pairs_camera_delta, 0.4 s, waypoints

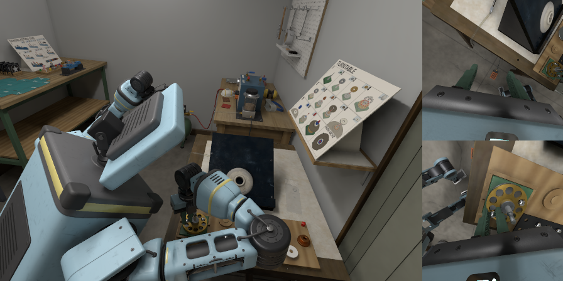R -90 293 835, -8 86 51, 90 -16 41, 15. L -215 -87 1044, 34 75 56, 25 51 -83, 65. Base. Camera 756, 8 -86 -51

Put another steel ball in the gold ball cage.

R: position x=-2 y=+12 z=+7 grip=-2 | L: rotation rx=-0.1 ry=+0.1 rz=-0.2 | base forward=+0 left=+0 turn_left=+0.0
